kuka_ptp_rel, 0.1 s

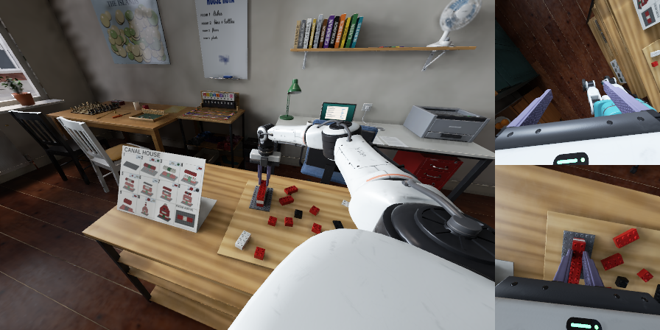R joints 87 65 -105 54 -81 75 51, 478 -596 88, 0 -1 -100, -89 -45 0, 25. L joints -14 141 46 94 142 -102 38, 358 257 494, 0 0 -100, 0 -100 0, 128. Torso joints 389. Base. Head -49 33. Camera 128 -67 599, 55 -64 -55, -76 -65 0

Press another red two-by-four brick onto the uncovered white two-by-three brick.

R: GRIP(40.6)
